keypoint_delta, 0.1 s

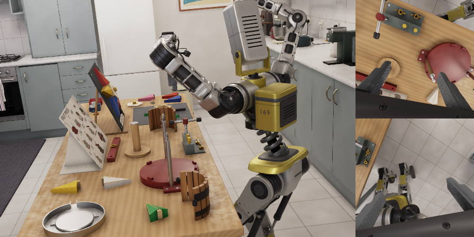R 307 282 2200, 0 100 0, 67 0 74, 110. L -58 435 1929, 0 100 0, 21 0 -98, 83. Base. Camera 776, -2 29 96, 100 8 0

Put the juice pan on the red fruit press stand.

R500500500500500500500500500 L470525454518500512476500485 B500500500
